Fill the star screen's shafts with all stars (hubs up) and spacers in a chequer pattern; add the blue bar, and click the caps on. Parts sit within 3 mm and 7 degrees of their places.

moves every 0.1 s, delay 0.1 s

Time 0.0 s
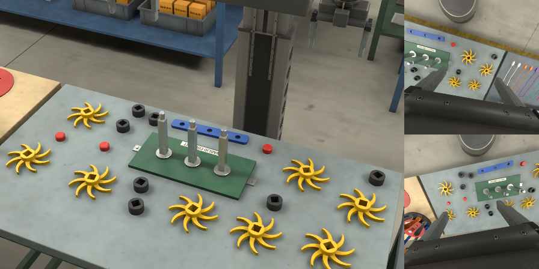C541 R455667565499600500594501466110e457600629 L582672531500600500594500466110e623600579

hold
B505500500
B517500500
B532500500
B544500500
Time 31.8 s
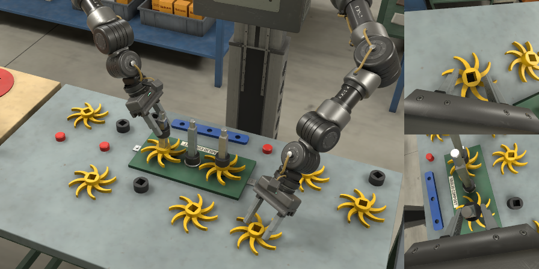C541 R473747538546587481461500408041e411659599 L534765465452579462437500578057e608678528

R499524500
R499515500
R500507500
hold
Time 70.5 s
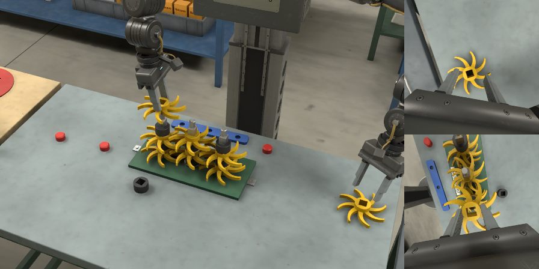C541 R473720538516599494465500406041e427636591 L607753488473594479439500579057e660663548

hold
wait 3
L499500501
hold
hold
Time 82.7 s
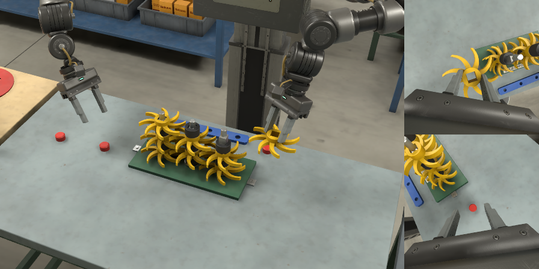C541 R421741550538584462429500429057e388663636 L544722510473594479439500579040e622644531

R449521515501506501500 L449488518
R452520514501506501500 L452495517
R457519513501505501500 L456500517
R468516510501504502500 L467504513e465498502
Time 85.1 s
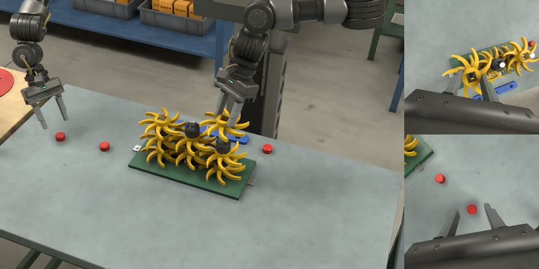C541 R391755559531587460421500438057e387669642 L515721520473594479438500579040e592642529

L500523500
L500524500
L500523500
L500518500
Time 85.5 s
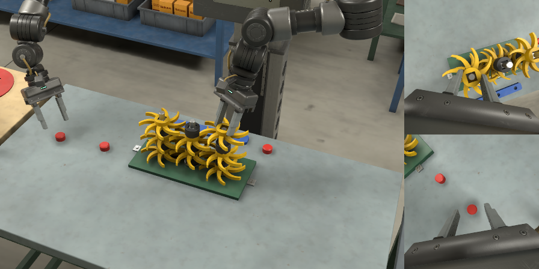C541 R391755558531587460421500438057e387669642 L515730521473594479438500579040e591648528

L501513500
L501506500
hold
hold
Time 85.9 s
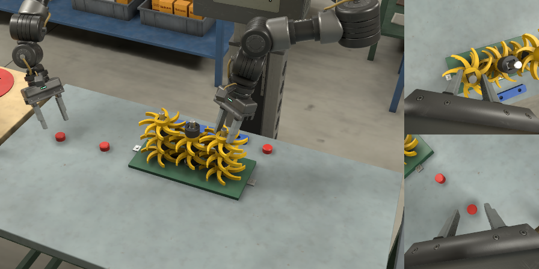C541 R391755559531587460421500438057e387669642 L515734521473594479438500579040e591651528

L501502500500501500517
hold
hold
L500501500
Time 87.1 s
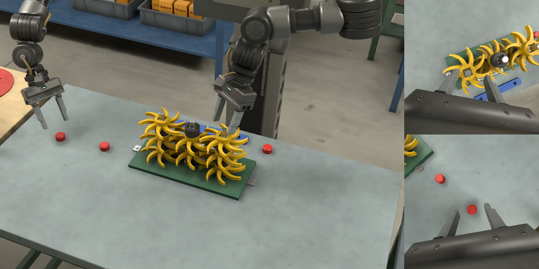C541 R391755558531587460421500438057e387669642 L514724526474595484448500585057e590643529

L495496530503518494500
L495505529503518494500
L495511529502519494500
L496515529502519494500e479501504
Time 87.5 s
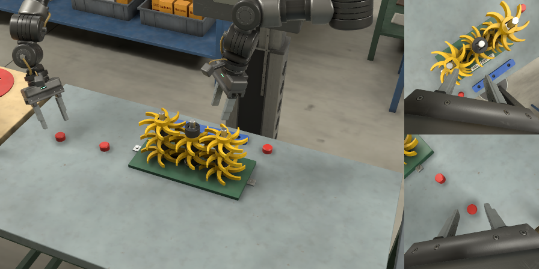C541 R391755558531587460421500438057e387669642 L512725537479598493471500596057e584642531

L495518530502518494500
L495521530501518494500
L495525530500518494500
L496529529500518494500
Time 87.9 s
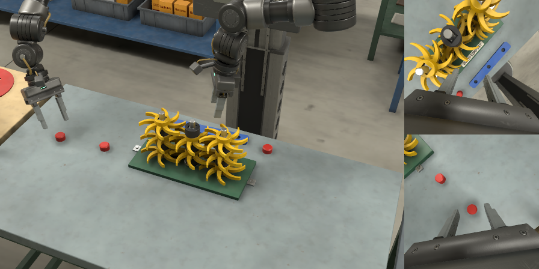C541 R391755559531587460421500438057e387669642 L509733549487599499496500600057e573644532

L496533529500518493500
L496536529500518493500
L496537528499517494500
L496536526499515495500
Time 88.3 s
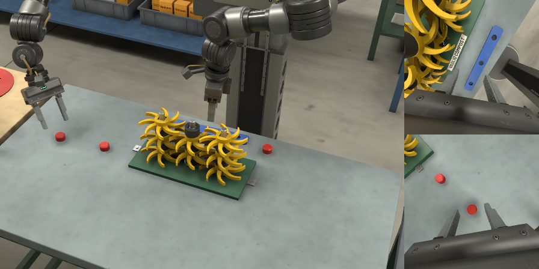C541 R391755558531587460421500438057e387669642 L508745560495600501518500598057e563650535

L497530520499512497500
L498521512499508498500
L499512506
L500505502
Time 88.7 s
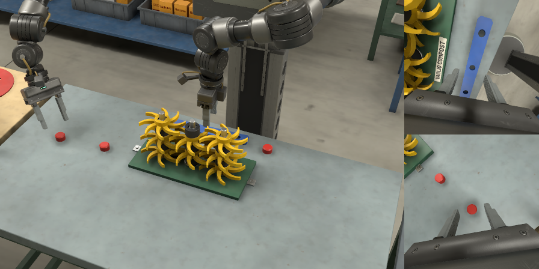C541 R391755559531587460421500438057e387668642 L506757567500600500533500595057e553659539

L501501501500500500500
hold
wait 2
L500506499
L500513499
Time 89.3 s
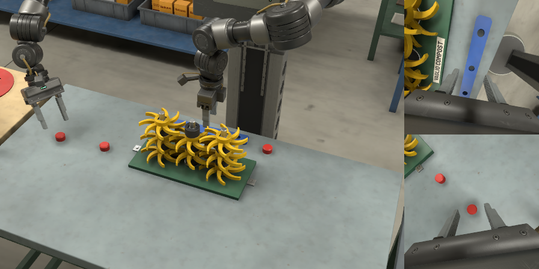C541 R391755559531587460421500438057e387669642 L506757567500600500533500594057e553660539

L501522500
L501527500
L501524500
L501516500
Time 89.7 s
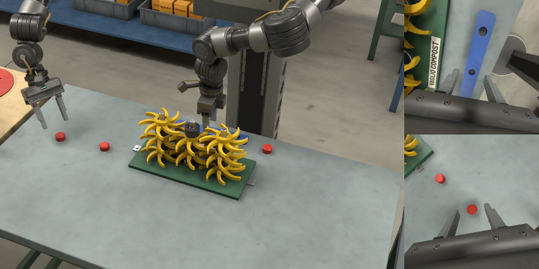C541 R391755559531587460421500438057e387669642 L507766567500600500533500594057e552667540

L500507500
hold
L500500500
hold
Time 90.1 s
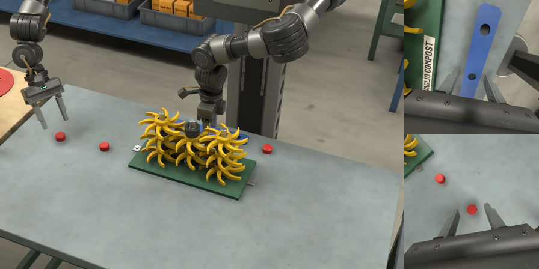C541 R391755559531587460421500438057e387668642 L507769567500600500533500594057e552669540

hold
L501500500500501500460
L501500500500501500460
L500500500500500500460
hold
L500500501500500500460
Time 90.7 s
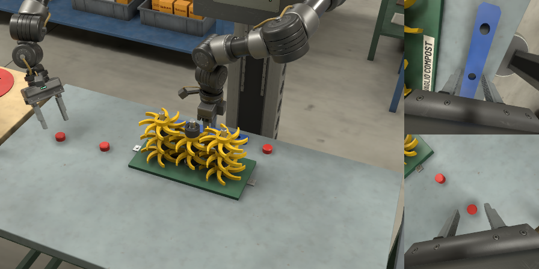C541 R391755559531587460421500438057e387669642 L507769567500600500533500594036e552669540

L500500500500500500490
L500496500500500500490
L500489499500500500490
L499477496
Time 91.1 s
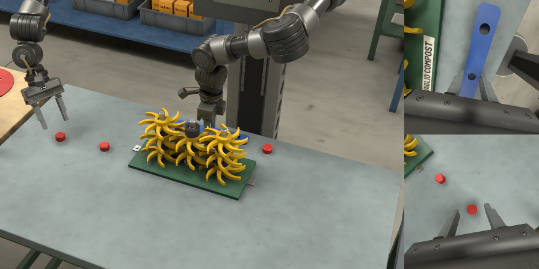C541 R391755558531587460421500438057e387669642 L507768567500600500533500594036e552668540

L497464491
L495454486e505461498
L494450482500501500500
L493450480
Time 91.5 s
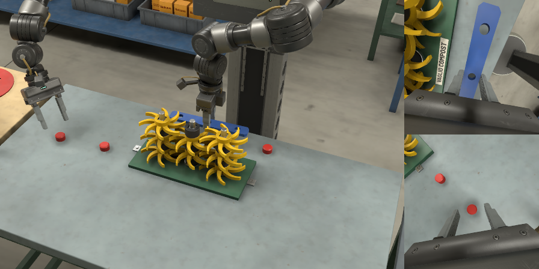C541 R391755558531587460421500438057e387668642 L505754563500600500533500594036e554654539

L492451477500501500500
L491453473500501500500
L490456470
L487461466500501500500
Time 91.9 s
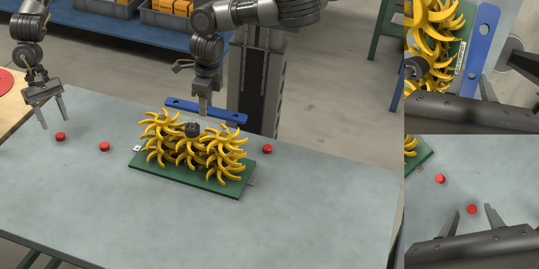C541 R391755558531587460421500438057e387668642 L502735553500600500535500594036e558641540

L486467461500502500500
L485476459499502500500
L486486460499502500500
L489496468
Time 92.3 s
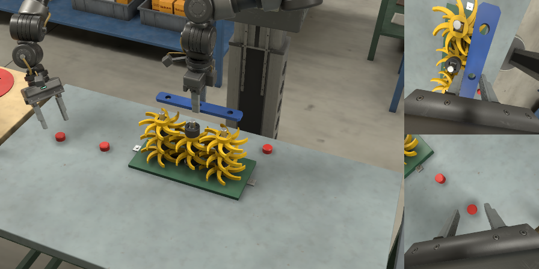C541 R391755559531587460421500438057e387668642 L497723539500600501537499593036e556635542

L493502478
L497503489
L499502496
hold
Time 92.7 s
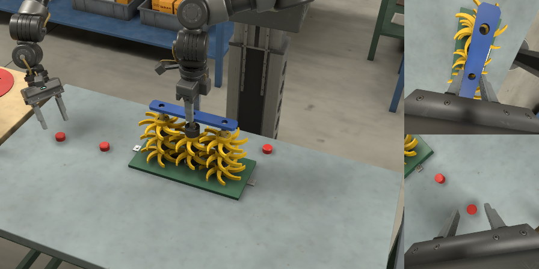C541 R391755558531587460421500438057e387668642 L494723530500600500538500593036e552636544

hold
hold
R502506499500500500489 L500503501
R503513498 L500507501
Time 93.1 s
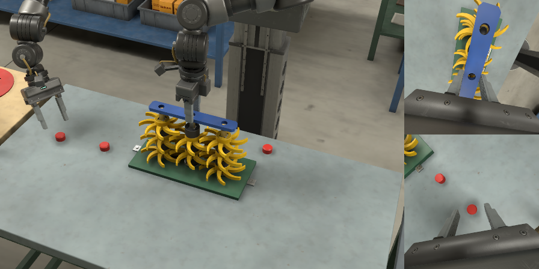C541 R391756558531586460421500438057e387669642 L494724530500600500538500593036e552637544

R505522498 L500509501
R504526498 L500508500
R503523499500501500500 L500509500
R501516500 L501511501
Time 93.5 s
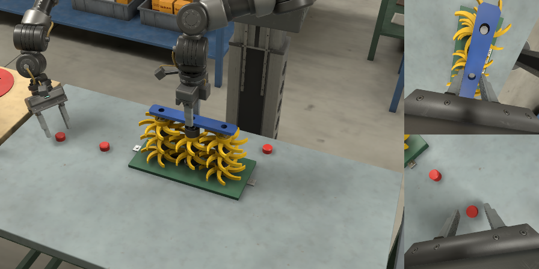C541 R393765558531587461421500438046e388674639 L494728530500600500538500593036e551639544

R500507500 L501511501
L501509500
hold
L500501500
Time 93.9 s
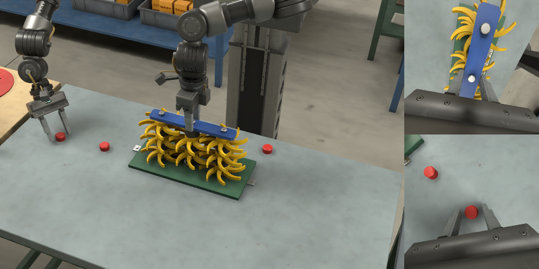C541 R393767557531587460421500439046e388675638 L494732530500600500538500593036e551642543

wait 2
R500500501500500500460 L500500500500500500518
R500500501500500500460
R500500500500500500460
R500500500500500500460
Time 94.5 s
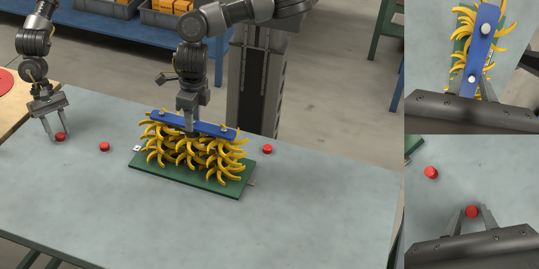C541 R392767558531586460421500439029e388675638 L494732530500600500538500593050e551642543

hold
hold
R502495500 L501496500
R504488499 L502489501
R513477496 L508484502501500502500
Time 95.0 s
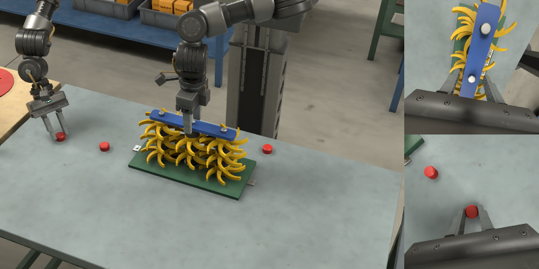C541 R393766558531587460421500439029e388674639 L494731530500600500538500593054e551641543

R526468493 L518483505502500505500
R538464490 L531487509503500508500
R546465488 L544493512505500511500
R550468487e501484492 L550499513506500512500
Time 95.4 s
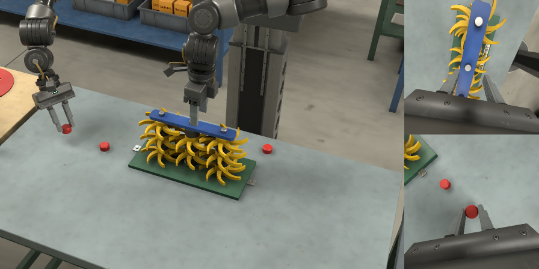C541 R401756555530586460421500439029e387669641 L500725532495600502538500593054e563638538

R552470486 L552504514506500513500
R551471487 L550509515506500513500e580516485
R550471487 L549514515506500512500
R549471487 L547521515506500511500
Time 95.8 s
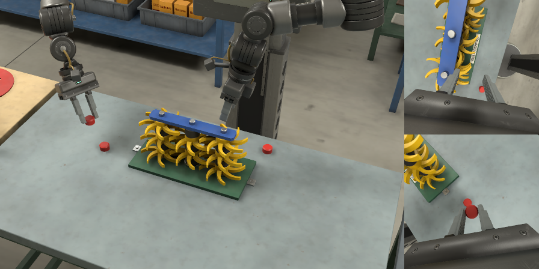C541 R424742550530587460421500439029e389663634 L522727538475596510538501593054e602644529

R550471486 L544528513505500511500
R551470486 L539535511504500510500
R551471487 L535540510504500509500
R550472487e518480468 L530541509504500507500
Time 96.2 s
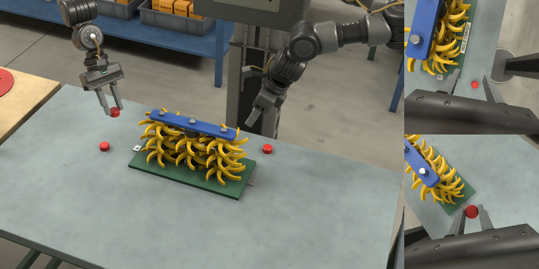C541 R444730545530587460421500439029e393657624 L539739543461591515538501593054e627659530

R550473487 L525538508503500506500
R549478487 L518531506502500504500
R546488488 L511521503501500503500e513514506
R537497490 L505512501
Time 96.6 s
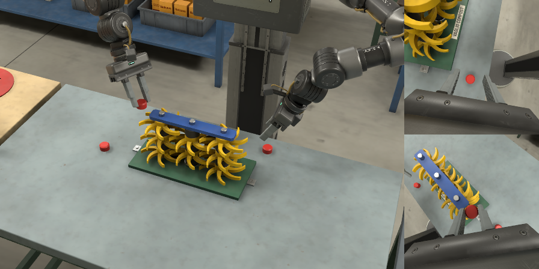C541 R462721540530587460421500439029e400651614 L548752546455587519538500593054e637668534

R524503494 L501505500
R512505497500500499500
hold
hold
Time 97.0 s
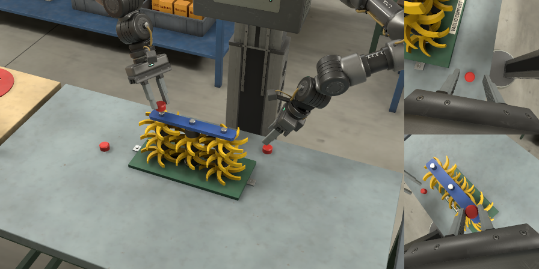C541 R473721537531586460421500439029e406651605 L549755546454587519538500593054e638670535

hold
R501500500
hold
hold
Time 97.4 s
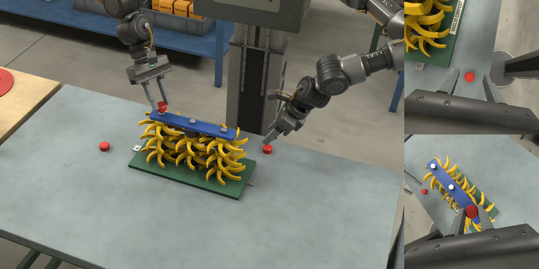C541 R473721538531586460421500439029e406651605 L549755546454587519538500593054e638670535

R499504501 L500506500500500500492
R499509502 L500513500
R499512501 L501522500
R500512500 L501527500
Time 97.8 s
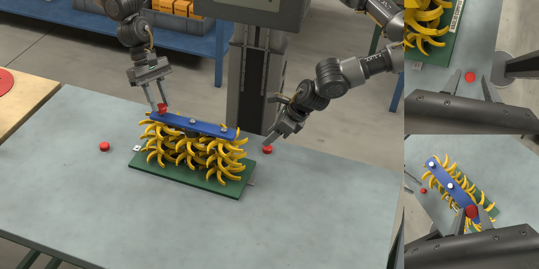C541 R473724538531586460421500439029e406653605 L549760546454587519538500593046e637673535

R500512500 L500524500
R500513500 L500517500
R499511501 L500508500
R499515501501500501500
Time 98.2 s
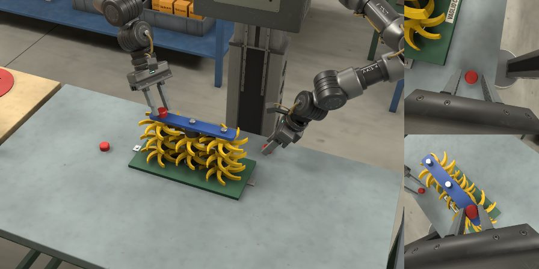C541 R473727538531586459421500439029e406656605 L549767547454587519538500593046e636678535

hold
hold
hold
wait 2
L498500497
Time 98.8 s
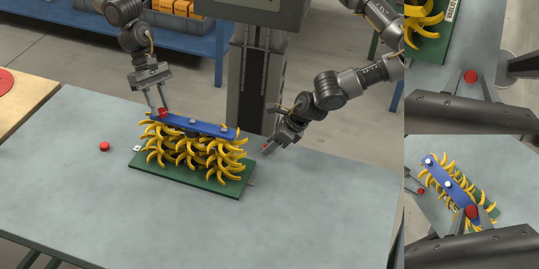C541 R473727538531585458421499439029e405656606 L549767547454587519538500593046e636678535

hold
L498501497
hold
hold
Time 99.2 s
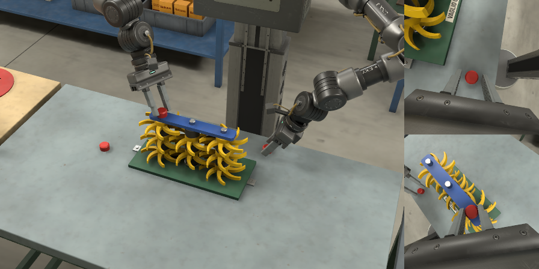C541 R473727538531585458421499439029e405656606 L549767546454587519538500593046e636678535

hold
R499509500
R499505500
R500501500
R500498500
R500497500
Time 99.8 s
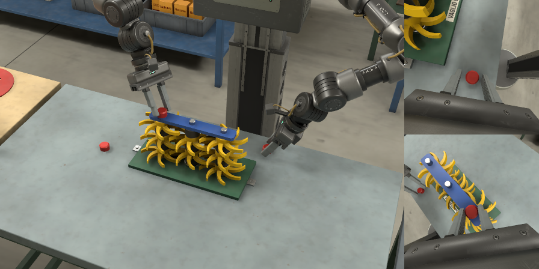C541 R473727538531586460421500439029e406655605 L549767546454587519538500593046e636678535

hold
hold
R500497500500500500517 L500500500500500500460
L500500500500500500460
